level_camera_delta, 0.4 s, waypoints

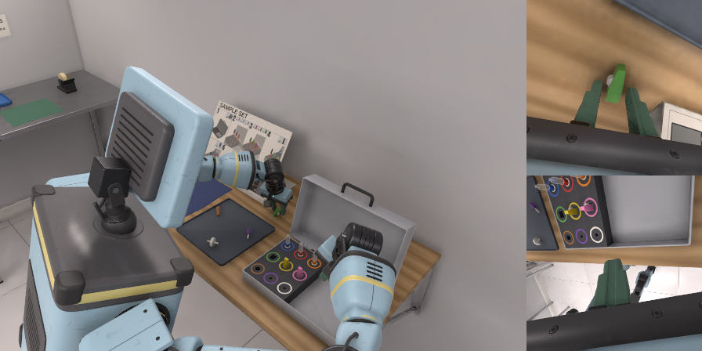R 159 806 748, -25 89 38, 68 44 -58, 0. L 62 1008 1266, 12 97 22, -83 -2 55, 31. Base. Camera 1022, 0 56 83, 100 0 0

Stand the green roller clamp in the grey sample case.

R500500500500500500501 L499498498503499499501 B500500500
